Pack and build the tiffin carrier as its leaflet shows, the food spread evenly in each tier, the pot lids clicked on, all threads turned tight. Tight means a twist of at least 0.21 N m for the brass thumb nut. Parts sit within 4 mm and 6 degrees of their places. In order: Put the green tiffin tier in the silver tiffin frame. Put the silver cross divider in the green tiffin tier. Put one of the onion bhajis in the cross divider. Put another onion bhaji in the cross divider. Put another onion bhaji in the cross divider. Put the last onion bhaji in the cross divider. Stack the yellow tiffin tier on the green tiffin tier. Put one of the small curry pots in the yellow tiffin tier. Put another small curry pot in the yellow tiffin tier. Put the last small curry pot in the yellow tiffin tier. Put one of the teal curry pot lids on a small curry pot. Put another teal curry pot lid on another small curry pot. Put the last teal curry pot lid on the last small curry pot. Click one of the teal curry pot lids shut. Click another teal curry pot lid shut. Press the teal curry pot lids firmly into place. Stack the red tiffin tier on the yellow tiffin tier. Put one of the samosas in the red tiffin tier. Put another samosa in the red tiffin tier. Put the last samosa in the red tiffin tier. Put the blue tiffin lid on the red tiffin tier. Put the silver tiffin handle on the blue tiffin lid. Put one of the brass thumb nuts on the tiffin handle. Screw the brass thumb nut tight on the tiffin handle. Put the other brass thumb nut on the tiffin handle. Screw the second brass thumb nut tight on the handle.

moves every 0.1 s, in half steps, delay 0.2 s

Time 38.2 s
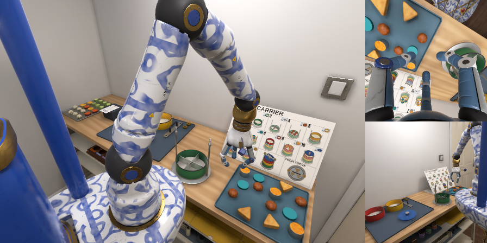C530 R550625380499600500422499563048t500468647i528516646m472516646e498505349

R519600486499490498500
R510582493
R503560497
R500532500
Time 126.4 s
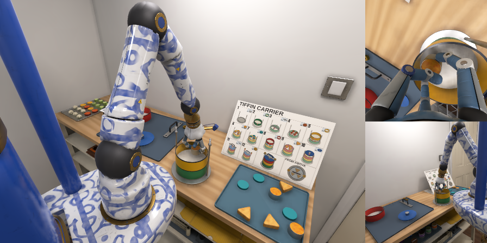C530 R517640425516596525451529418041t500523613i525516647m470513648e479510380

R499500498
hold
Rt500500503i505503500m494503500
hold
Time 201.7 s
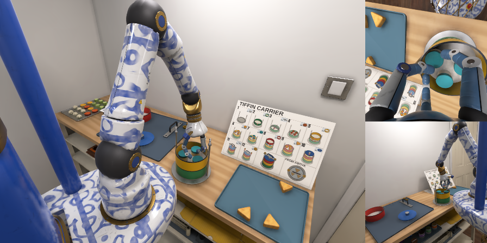C530 R518632402517596476446529579046t500511629i535520646m464521647e477508376

R501510498t500504495
R500500500
Rt500501498
Rt500501497
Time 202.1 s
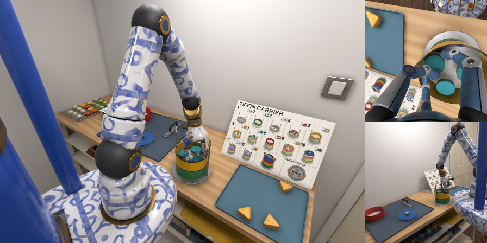C530 R518637402517596476446529579052t500520620i535520646m464521647e479510380

hold
Rt500501497i494497500m506497500
Rt500501497
Rt500501497m506497500
Rt500501497i494497500m506496500
Rt500501497i494497500m506496500
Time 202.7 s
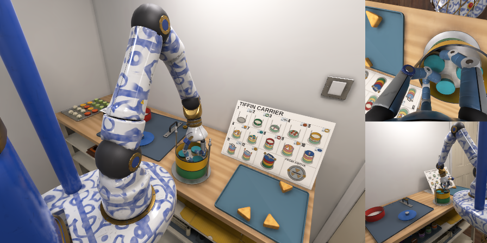C530 R518636402517596476446529579046t500522615i531518646m469518647e479510379

Ri495497500
Rt500500499
Rt500500501i496497500m505498500
Rt500500502i494497500m507498499
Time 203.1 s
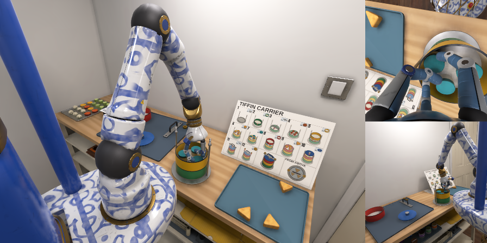C530 R518636402517596476446529579040t500523611i527515647m473515647e479510379

Rt500500502i493497499m509498498
Rt500500503i491497498m511498497
Rt500500503i490498497
Ri490499497m511499497
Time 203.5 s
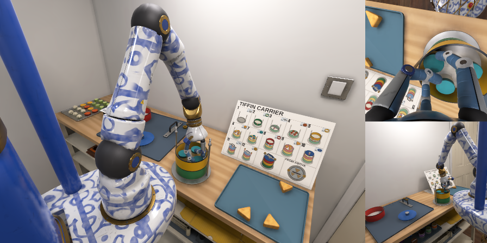C530 R518636402517596476446529579039t500523613i527514648m473514648e478510379

R501498498500502500500
R499494498
R499494498
hold
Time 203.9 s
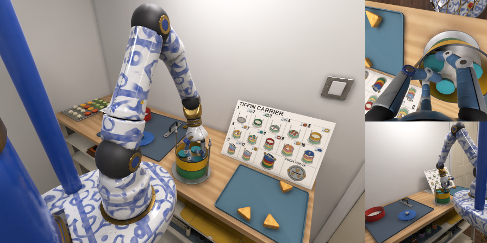C530 R518636402516596476447529579040t500523616i527514648m474515648e478509379

hold
hold
R495498504500510500500
R489498505500518500500
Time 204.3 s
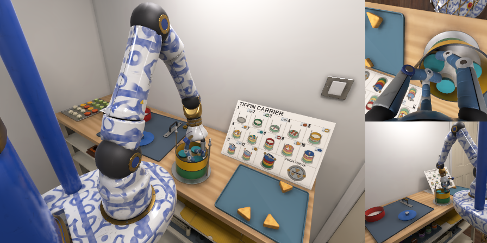C530 R518636402516596476447529579040t500523616i527514648m474515648e478509379

R489502505500518500500
R493506504500512500500
R497504503
hold
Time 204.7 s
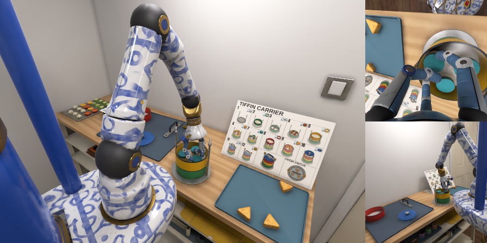C530 R516636402514596474455529585040t500523616i527514648m474515648e478510380

hold
hold
Ri507504500m493504500
Rt500500499i506504500m494504500
